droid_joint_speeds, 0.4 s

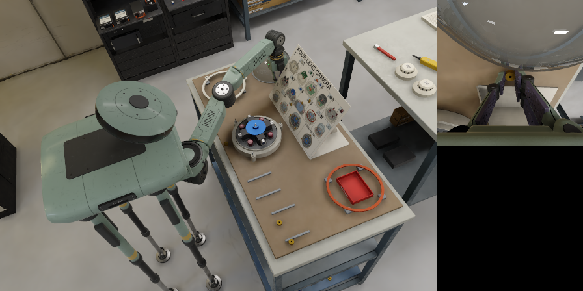R joints -52 103 92 30 72 103 -73, 787 374 39, 0 -17 -99, 100 3 0, 18. Torso joints 596. Base. Camera 236 -816 1312, 9 60 -80, 93 -33 -14

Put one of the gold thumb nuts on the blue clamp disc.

[0.02, 0.02, 0.00, -0.04, 0.00, 0.02, 0.02, 0.92, 0.000, 0.000, 0.000, 0.000]
